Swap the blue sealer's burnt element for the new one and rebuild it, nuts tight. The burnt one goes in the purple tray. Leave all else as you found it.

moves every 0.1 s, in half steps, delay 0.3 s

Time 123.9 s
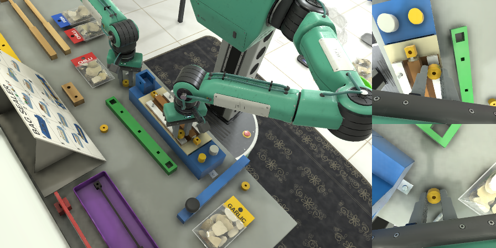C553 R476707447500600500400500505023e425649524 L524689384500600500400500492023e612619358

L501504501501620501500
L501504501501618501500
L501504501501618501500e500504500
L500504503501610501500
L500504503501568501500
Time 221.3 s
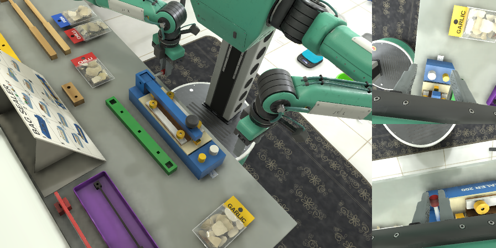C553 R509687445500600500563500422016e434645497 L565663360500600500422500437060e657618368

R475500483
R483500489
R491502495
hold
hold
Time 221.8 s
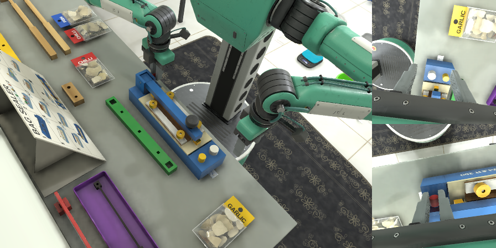C553 R502687439500600500563500422016e432645499 L565663360500600500422500437060e657618368

hold
R499502501500502500518
L500502503
R499502501499500501500
hold
R500488503
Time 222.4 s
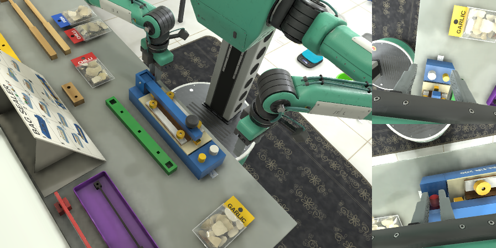C553 R502687438500600500563500422034e432645499 L565664360500600500422500437060e657618368

R500466503
R499446504500500500526
R495436509
R478432524e486434525 Le496496499
R455430543e473420559
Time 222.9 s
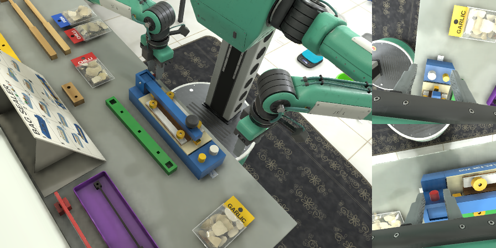C553 R501680439500600500563500422045e432641499 L565664360500600500422500437060e657618368

R438440562e467444586
R428462573e467472605
R430480568e475494599
R445492555e484498580
R465500536e492498550
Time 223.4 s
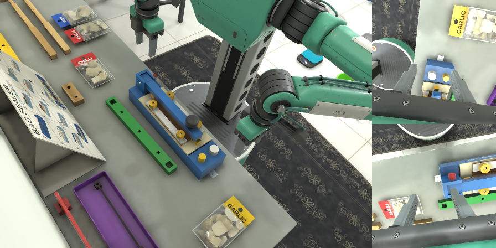C553 R486663453500600499563499422060e425627517 L565664360500600500422500437060e657618369

R485502516
hold
hold
hold
hold
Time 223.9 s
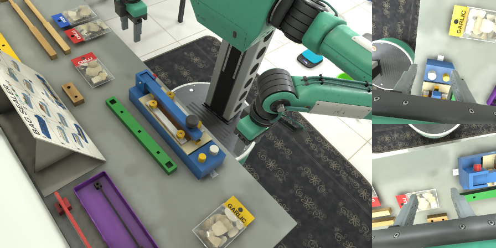C553 R480662459500600500563500422060e422628530 L565664360500600500422500437060e658618369

hold
hold
hold
hold
hold
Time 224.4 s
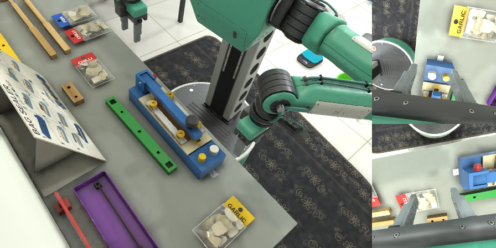C553 R480662459500600500563500422060e423628530 L565664360500600500422500437060e657618369

hold
hold
hold
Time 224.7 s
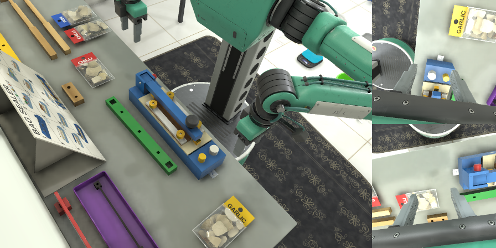C553 R480662459500600500563500422060e422628530 L565664360500600500422500437060e657618369

hold
hold
hold
hold
hold
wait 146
done
